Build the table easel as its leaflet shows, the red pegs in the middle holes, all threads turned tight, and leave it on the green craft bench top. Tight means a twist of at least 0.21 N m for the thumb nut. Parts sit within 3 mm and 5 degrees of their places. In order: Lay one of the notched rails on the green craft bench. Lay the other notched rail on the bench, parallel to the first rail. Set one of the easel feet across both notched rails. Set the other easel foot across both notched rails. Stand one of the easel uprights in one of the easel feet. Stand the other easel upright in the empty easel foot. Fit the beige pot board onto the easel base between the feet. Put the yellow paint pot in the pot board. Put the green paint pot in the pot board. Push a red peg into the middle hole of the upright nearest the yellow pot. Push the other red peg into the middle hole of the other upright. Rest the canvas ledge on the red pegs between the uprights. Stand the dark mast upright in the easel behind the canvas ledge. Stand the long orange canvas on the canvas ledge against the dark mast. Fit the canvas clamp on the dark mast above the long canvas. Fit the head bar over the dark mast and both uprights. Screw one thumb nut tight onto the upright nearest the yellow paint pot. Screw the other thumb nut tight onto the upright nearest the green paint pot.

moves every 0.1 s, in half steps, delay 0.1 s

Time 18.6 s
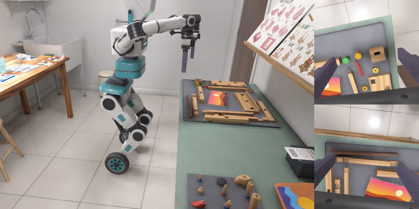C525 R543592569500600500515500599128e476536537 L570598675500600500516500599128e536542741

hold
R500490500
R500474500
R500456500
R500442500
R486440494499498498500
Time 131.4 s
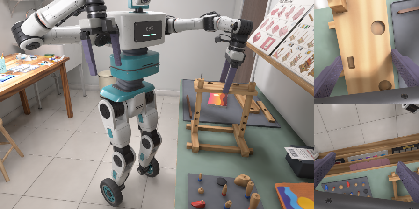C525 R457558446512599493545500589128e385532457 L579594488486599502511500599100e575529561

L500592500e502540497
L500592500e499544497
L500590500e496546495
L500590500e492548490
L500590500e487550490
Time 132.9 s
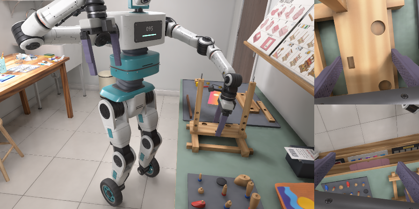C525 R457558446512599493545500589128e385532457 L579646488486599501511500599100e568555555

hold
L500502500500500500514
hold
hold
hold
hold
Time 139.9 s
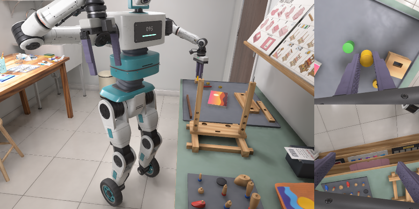C525 R457558446512599493545500589128e386532457 L585635657501600500457500590026e519544685

L514488387499474502500e569510490
L514496375499474502500e587510482
L512498374500472500500e596500476
L514498375498472499500e607494462
L514496375498472499500e611488450
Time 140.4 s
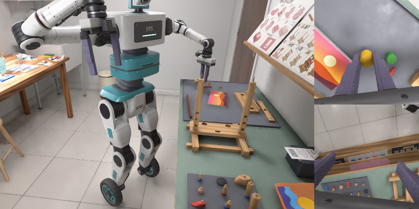C525 R457558446512599493545500589128e386532457 L589632622500600501435499576026e545545679

L514496375498472499500e615478436
L514496375498472499500
L512498374497470501500
L512498374497472501500
L514496375498472499500
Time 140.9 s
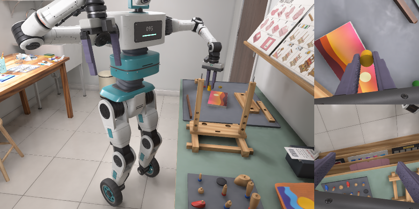C525 R457558446512599493545500589128e385532457 L592631591500600501418499558026e570539661

L514496375498472499500
L512496374498472499500
L512496374498472499500
L512496374498472499500
L515496374498474499500
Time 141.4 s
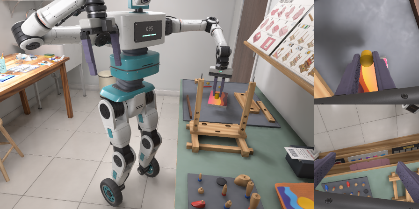C525 R457558446512599493545500589128e386532457 L596630553500600501405500531026e590535621

L512498374498474499500
L510500375498476499500e499504385
L506506378498482499500e489508379
L501510377498488499500
L494516385
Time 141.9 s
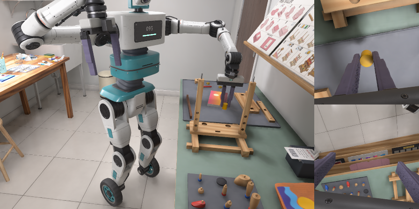C525 R457558446512599493545500589128e385532457 L598631521499600501401499513026e590537594

L493518395
L493516414
L493514433
L497510451
L499506467
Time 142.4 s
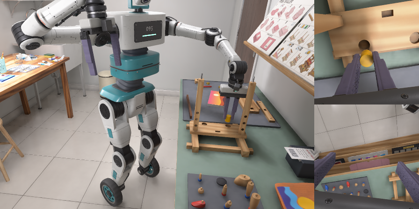C525 R457558446512599493545500589128e386532457 L595635497499600501401499511026e579544567

L501502482
hold
L502500501498500499500
hold
hold
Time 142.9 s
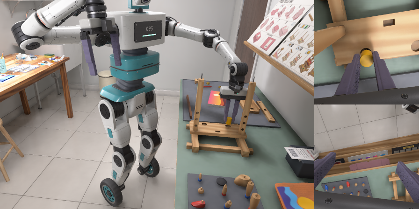C525 R457558446512599493545500589128e385532457 L595635493500600500401500512026e576546563

L503506499
L503512499
L501514498
L501510498
L500508500
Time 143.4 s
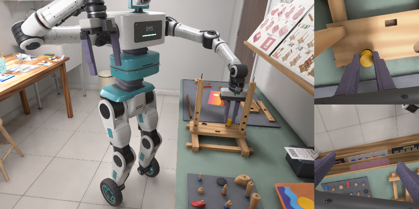C525 R457558446512599493545500589128e385532457 L596638493500600500401500512026e575548562

L500508500
L500506500
L500506500
L500506500
L500508500
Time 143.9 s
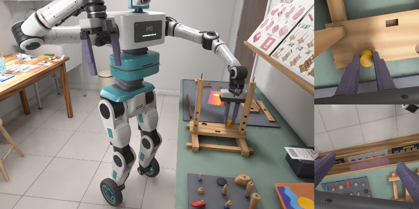C525 R457558446513599493545500589128e385532457 L596639493500600500401500512026e575549562

L500508500
L500506500
L500504500
L500504500
hold
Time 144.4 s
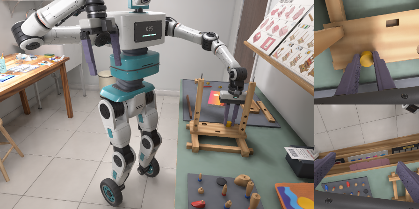C525 R457558446512599493545500589128e385532457 L596641493500600500401500512026e575550561

hold
L500502500500498500514
hold
hold
hold
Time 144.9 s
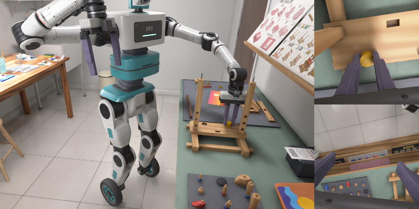C525 R457558446513599493545500589128e385532457 L596641493500600500401500511026e574550561

hold
hold
L500496500
L500484500
L502468501
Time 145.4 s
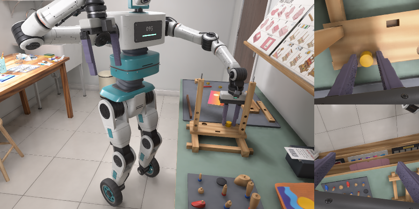C525 R457558446512599493545500589128e385532457 L596640493500600500401500511040e575549562

L500452504
L500444516500498500500
L497456547500490500500
L494474580500484500500
L495490606502480501500
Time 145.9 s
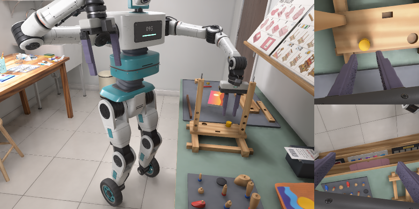C525 R457558445513599494545500589128e385532457 L595629501501600499400501506040e581541569

L494498620502478501500
L490500625502476501500
L490500625501474503500e519476616
L491502628501476503500e509482617
L491502628502476501500
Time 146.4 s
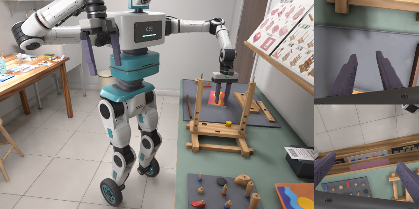C525 R457558446513599494545500589128e386532457 L593628533501600499401501484040e591534601

L491502628502476501500
L492500626502476501500
L492500626502476501500
L493500624502476501500
L492502626502476501500
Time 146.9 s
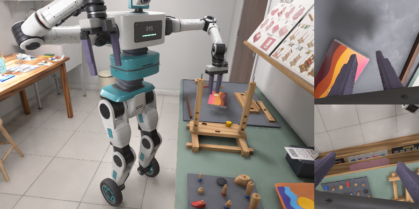C525 R457558446513599494545500589128e385532457 L591628568501600499408500462040e586534636

L492502626502476501500
L491500623502476501500
L493500624502476501500
L492500626502476501500e390528586
L490500625502474501500e384530573
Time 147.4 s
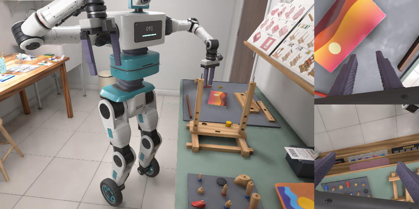C525 R457558446513599494545500589128e385532457 L589628603500600499419500441040e563540668

L490500625502474501500e383524558
L493500624503476499500e391518542
L493502617503478499500e404512529
L492504607502480501500e419506519
L495510586502484501500
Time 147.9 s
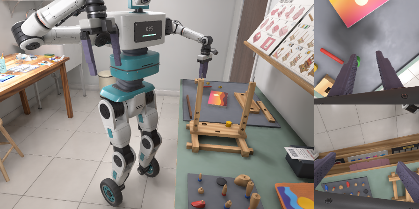C525 R457558446512599494545500589128e385532457 L586628636500600499434500425040e531547683

L498520562503488499500
L498528534
L500528512500498500500
L499516502
hold
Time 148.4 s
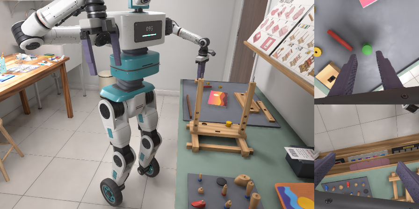C525 R457558446512599493545500589128e385532457 L586634648500600500440500420040e523546684

hold
L501500498
L501504498
L501518498e505506499
L502534497e508512498
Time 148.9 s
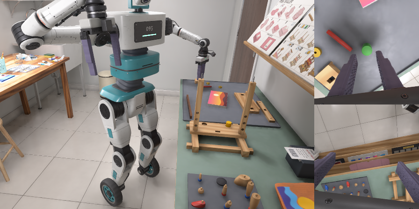C525 R457558446512599493545500589128e385532457 L586635648500600500440500420040e523546684

L502542497e514510497
L501542498e514508497
L500540500
L499536502
L500528500
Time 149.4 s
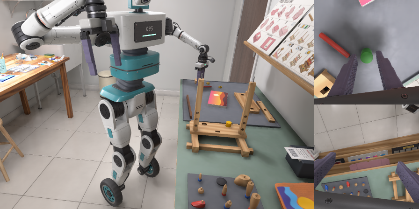C525 R457558446513599493545500589128e386532457 L586646647500600500440500420040e527549684

L500518500
L500508500
hold
hold
L500500500500498500482
hold
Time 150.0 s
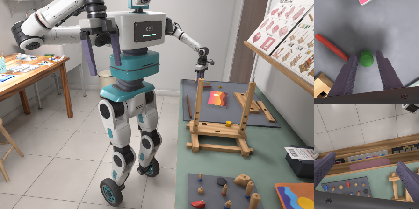C525 R457558446512599493545500589128e385532457 L586650647500600500440500420040e528549683

hold
hold
hold
hold
L500484500500500500495
L500468500e487500502
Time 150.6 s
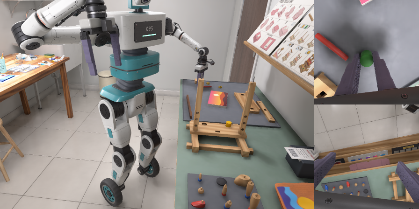C525 R457558446512599493545500589128e385532457 L586650647500600500441500419026e528549683

L498452499e482498503
L499442495e481492505
L495440474500492500500e495492501
L492446446502480501500e512496500
L489466414502468501500e542502492
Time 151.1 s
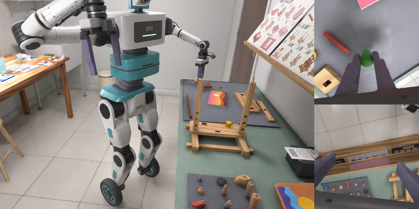C525 R457558446512599493545500589128e386532457 L585636645501600500443500418026e524548684

L487486390499458502500e568506485
L486496380499454502500e586504477
L484496379500452500500e604484467
L484496379498452499500e622456447
L482498378497452501500e626456431
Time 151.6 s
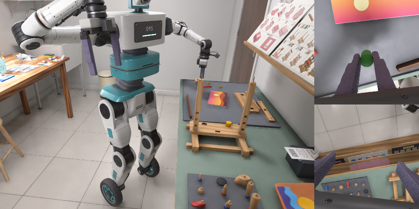C525 R457558446512599493545500589128e386532457 L582631616500600501478501403026e545547678

L481498377497452501500e621468411
L482496375497452501500e612476395
L481496377497452501500e602480384
L482496378498452499500e586488376
L484496379500452500500e569492373
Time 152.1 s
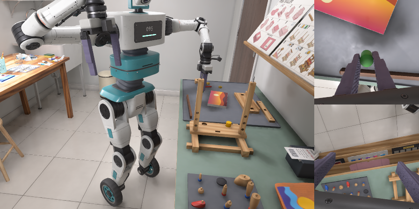C525 R457558446512599493545500589128e386532457 L577631582500600500522500403026e578538652

L484496376499452502500e553494369
L483496376498452499500e538498371
L482496378498452499500e523504372
L482498378498456499500e512506379
L485500377497460501500e499506381
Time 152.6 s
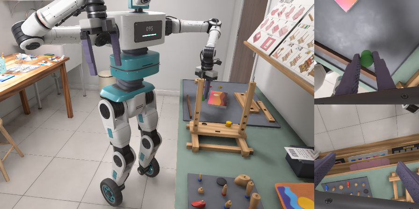C525 R457558446512599493545500589128e385532457 L571630544500600501567501425026e591537608

L484506379498470499500
L486510380498480499500
L488516388
L489518398
L492518416
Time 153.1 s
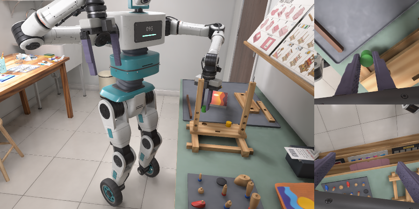C525 R457558446512599493545500589128e386532457 L568632514500600501580501441026e587541582

L495514434
L498510452
L499506467498500499500
L500504484
hold
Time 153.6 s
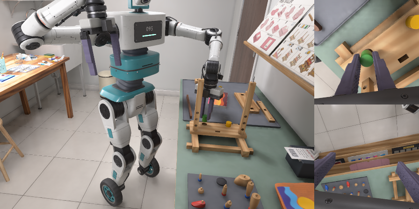C525 R457558446512599493545500589128e386532457 L566635497500600501580501441026e579545567

L502500501
hold
L500500500
L500506500
L502512501498500499500
L502514501
